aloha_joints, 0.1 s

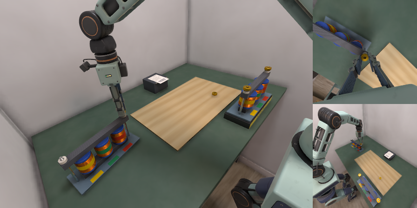R joints -5 41 24 81 -17 62 -23, 566 198 958, 0 0 -100, 82 -57 0, 25. Torso joints 350. Base. Camera 130 384 1276, 64 -52 -57, -68 -73 -9
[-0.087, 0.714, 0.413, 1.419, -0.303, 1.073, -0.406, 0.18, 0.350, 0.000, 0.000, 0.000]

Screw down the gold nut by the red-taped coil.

[-0.157, 0.702, 0.306, 1.411, -0.223, 1.064, -0.004, 0.12, 0.349, 0.000, 0.000, 0.000]
